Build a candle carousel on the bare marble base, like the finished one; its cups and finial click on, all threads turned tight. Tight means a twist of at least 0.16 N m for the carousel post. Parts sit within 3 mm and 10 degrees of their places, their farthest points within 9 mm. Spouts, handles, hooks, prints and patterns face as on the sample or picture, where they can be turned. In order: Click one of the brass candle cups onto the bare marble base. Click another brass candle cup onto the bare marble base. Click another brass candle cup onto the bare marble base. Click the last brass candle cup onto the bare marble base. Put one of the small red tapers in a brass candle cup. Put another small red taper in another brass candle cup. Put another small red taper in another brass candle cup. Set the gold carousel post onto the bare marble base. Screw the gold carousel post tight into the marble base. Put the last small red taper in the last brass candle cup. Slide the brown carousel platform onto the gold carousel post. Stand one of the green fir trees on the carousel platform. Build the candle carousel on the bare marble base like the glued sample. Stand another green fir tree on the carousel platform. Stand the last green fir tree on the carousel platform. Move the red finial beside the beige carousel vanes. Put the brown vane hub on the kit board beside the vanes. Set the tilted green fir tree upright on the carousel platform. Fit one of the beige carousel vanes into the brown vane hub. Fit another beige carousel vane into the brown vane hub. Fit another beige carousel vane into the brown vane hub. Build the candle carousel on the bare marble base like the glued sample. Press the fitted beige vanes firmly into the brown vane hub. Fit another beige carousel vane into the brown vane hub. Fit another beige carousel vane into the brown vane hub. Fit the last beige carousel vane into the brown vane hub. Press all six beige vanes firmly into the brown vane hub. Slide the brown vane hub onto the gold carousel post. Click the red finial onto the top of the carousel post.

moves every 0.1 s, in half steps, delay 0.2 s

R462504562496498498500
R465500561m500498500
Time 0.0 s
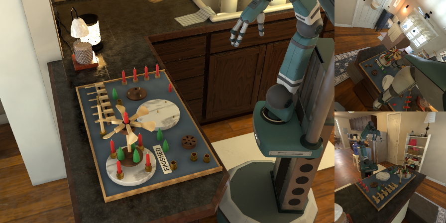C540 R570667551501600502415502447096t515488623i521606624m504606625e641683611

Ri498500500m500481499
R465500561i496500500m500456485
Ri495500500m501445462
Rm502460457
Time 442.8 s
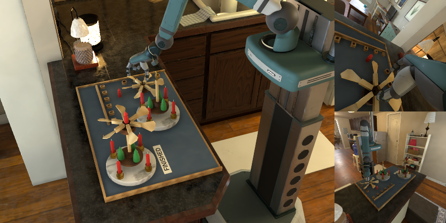C540 R466753618494600502406494533049t515502625i515590625m506544575e532622599

R507512495
R501510498
R500504500
hold
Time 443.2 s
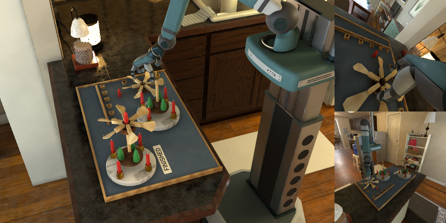C540 R471755616499600499406500533049t515502625i515590625m506544575e532621599

hold
hold
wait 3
R500504500
R500512500
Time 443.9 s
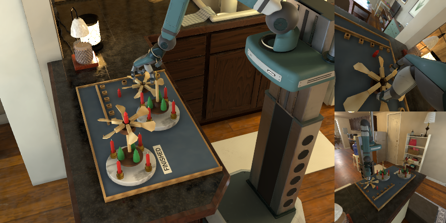C540 R471755616499600499406500533049t515502625i515590625m506544575e532621599

R500522500
R500530500
R500532500
R500530500t500503500i500495500
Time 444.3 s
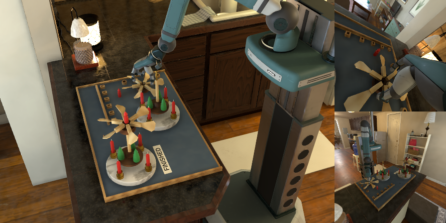C540 R471759616500600499406500533049t515502625i515590625m506544575e531624599

R500522500501498498500
R500512500t500503500i500495500
R500504500500500500500t500503500i500495500
Rt500503500i500495500
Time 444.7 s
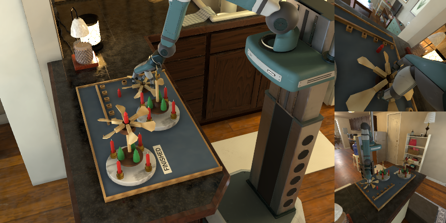C540 R471764615500600500405500532045t515505625i515586625m506544575e529629600

Rt500503500i500495500
Rt500503500i500495500
Rt500503500i500495500
R500498500t500499500i500499500
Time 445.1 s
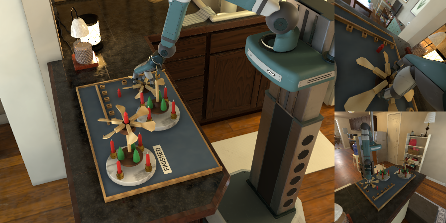C540 R471764615500600500405500533039t515508625i515580625m506544575e528629600

R500494500t501509500i501490499m500500498
R499484502t501520498i502481497m500500497
R499464502t502528496i503475494m500500497
R500444500m500500497
R501424498t501528495i502473493m500500497
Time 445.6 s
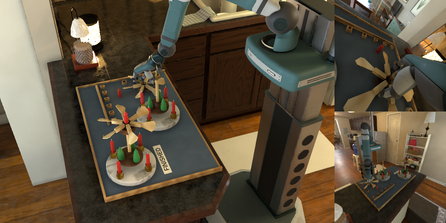C540 R471763616500600500405500533037t515509625i515578625m506544573e529628600

R502408496i502473494m500500497
R505400489500498500500m500500497
R509402478500496500500
R513406466500494500500m500500497
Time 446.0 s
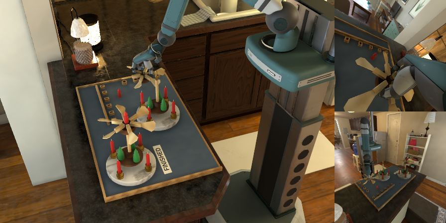C540 R471748615500600500405500533036t515510624i514577625m506544569e535615598

R516412454501492498500
R520418443499490497500m500500497
R523424436499488497500
R524430429500486500500
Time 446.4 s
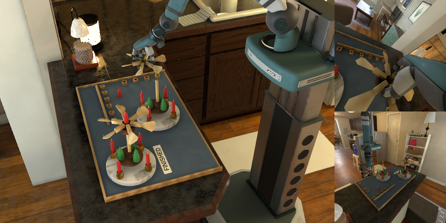C540 R474727609500600500404500528035t515510624i515578625m506544566e547600591

R527436424500484500500m500501498
R528444418500482500500
R531454412499482497500
R531464412499482497500
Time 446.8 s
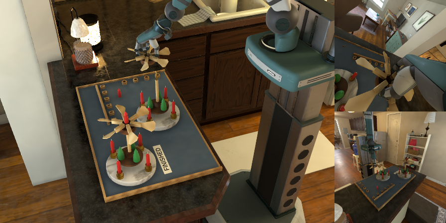C540 R479712594500600500402500519036t515510624i515578625m506544563e559588583

R528472418498482499500
R522480428500484500500
R520488443500486500500
R513500460498490499500
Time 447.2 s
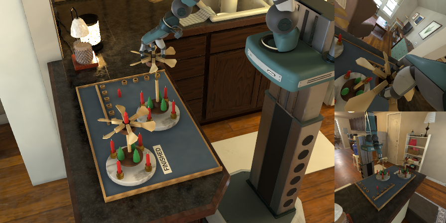C540 R486704577500600500400500505036t515511624i515578625m506545562e570582576

R509510473
R503510486498498499500
R499508493
hold
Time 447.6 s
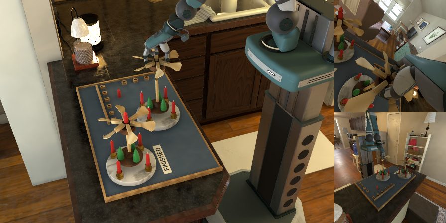C540 R489703568501600500400501498036t515511624i515578625m506545562e572581574

R500502500
hold
hold
hold
hold
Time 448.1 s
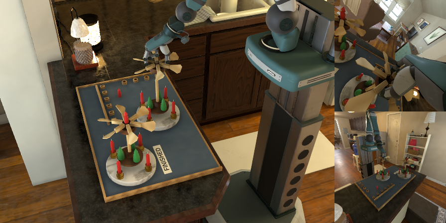C540 R489704567501600500400501497036t515511624i515578625m506545562e571582573

hold
R496504500501498503500
R494510499
R496512500
R497516501
R500526500
R500534500
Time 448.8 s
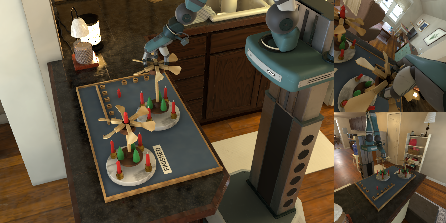C540 R488706567500600500400500497036t515511624i515578625m506545562e569583573

R500536500
R500532500
R500522500
R500514500
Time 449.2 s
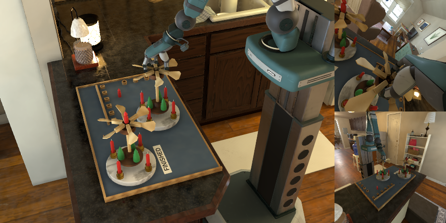C540 R488713567500600500400500497036t515511624i515578625m506545562e564585573

hold
hold
hold
R500500500504496502500t500525496i503474494
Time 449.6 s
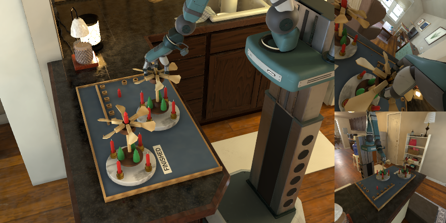C540 R488716567500600500400500497036t515510624i515578625m506545562e560587573

R500500500506492501500t500523497i503476495
R501500498509488500500t500522497i503477495
R501498498511484501500t501521497
R501498498513482502500i502478496
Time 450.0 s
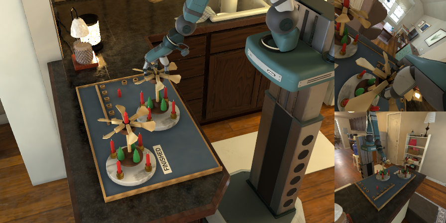C540 R488716567499600502400499494036t514510624i515578625m506545562e560587573

R501500498513484502500t501520498i502479496
R501500498508488502500
R501500498506492501500
R500500500
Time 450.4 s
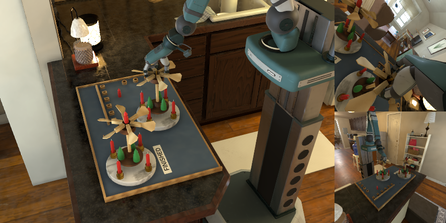C540 R488716567497599511402499481036t514510624i515578625m506545562e561587572

hold
hold
R500500500500500500500t501510500i501490499
Rt500501500i500500501
Rt500498500i500502500
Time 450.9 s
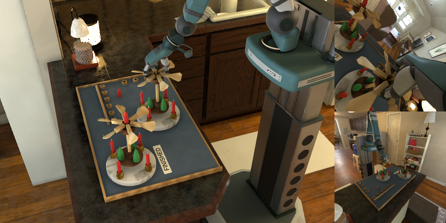C540 R488716567496599513403499478037t514510624i515578625m506545562e561587572

Rt500496500i500504500
Rt500491499i500511499m500499503
Rt501493500i500511500m500499507
Rt501498500i500507500m500498507
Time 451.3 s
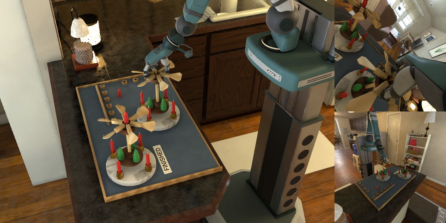C540 R488716567496599513403499478041t514507624i515581626m506545562e561587572

Rm500499507
Rt500502500m500500505
Ri500499500m500501504
Rt500501500
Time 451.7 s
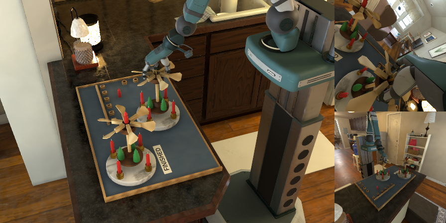C540 R488716567496599513403499478050t515502624i515591626m506543570e561587572

hold
R499496502
R499490502
R499476502
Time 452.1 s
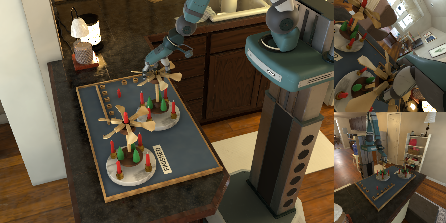C540 R488716567496599513403499478049t515503624i515590626m506544574e561587572

R499458502
R495450506498504499500t500503500i500498500
R483456516496510500500t501510500i501492500m500500498
R469468527494514499500t500502500i500499500m500500501
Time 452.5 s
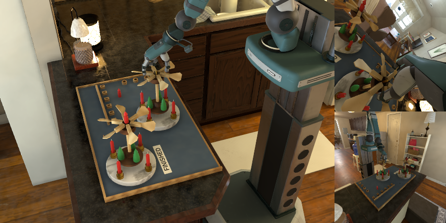C540 R488710567496599513402499478049t515503624i515590626m506544574e565585573

R458480535491520500500t500507500i500494500m500500499
R453488541491522500500t500502500i500498500m500500501
R452492543491522500500t500506500i500494500m500500499
R452496543490522502500t500503500i500497500m500500501
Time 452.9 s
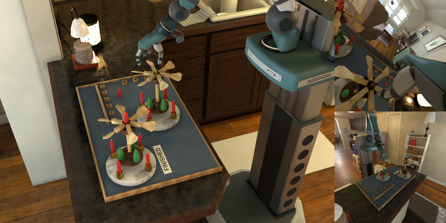C540 R481703572498600508400499490039t515510624i515584626m506544574e568583574

R451500545490522502500t500505500i500495500m500499500
R451504545490522502500t500503500m500500501
R451508545490520502500t500503500i500495500
R452512543490520502500t501509499i501490499m500500497
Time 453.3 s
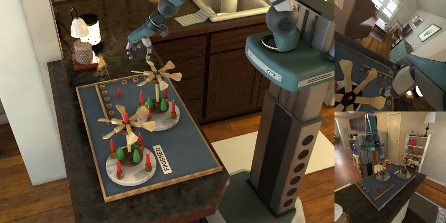C540 R471703581498600501400498507031t515515624i515579626m506543574e562586577

R453518544490520502500t500502500i500497500m500501500
R453524544490520502500t500507499i500493499m500500499
R453530546490520502500t500501500i500498500m500500502
R452538543492520503500t500506500i500493499m500500499
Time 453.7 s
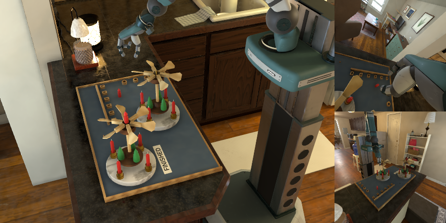C540 R460706590497600494403499522023t515520624i516572625m506544573e554592581

R452546543492518503500t500499500i499500500m500500501
R458562539492518503500t500505499i500495499m500500499
R463580533492516503500t500502501i500500501m500500501
R474594525495510502500t500502500i500498500
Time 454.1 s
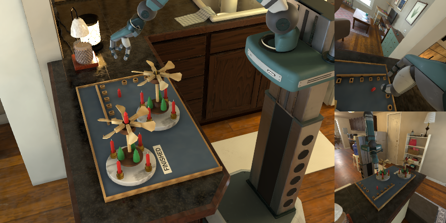C540 R450715598495599487407500536017t515523624i515568625m506543573e544601585

R486602515499506502500t500508499i501492499m500500498
R496604509t500502500i500497500m500500501
R501598503t500499501i500502501
R502584501i499505501
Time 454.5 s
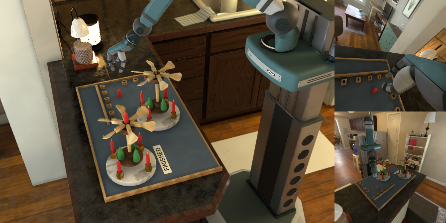C540 R445735603494599484409501542009t515529623i516563625m506543572e533615589

R500564500
R500544500t500499500
R500524500
R502512501
